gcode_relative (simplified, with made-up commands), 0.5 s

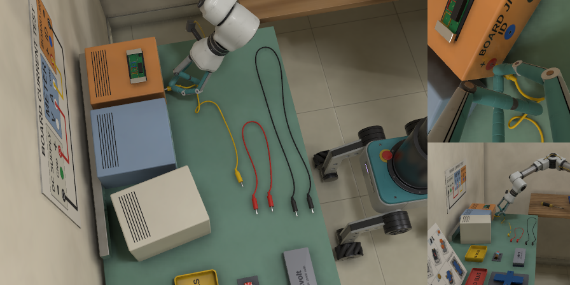R 751 -189 46, 59 1 -81, -81 -2 -59, 29, tips 0 53 155, 5 -5 196, -3 1 195. Camera 719 504 1351, -4 -37 -93, -99 15 -2

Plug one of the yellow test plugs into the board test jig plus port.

G91 G1 X-0.7 Y-0.5 Z-0.1 A0.0 B0.0 C0.0 S41.3
M100 (index) 10.4 10.5 3.3
M100 (middle) -14.6 7.2 5.7
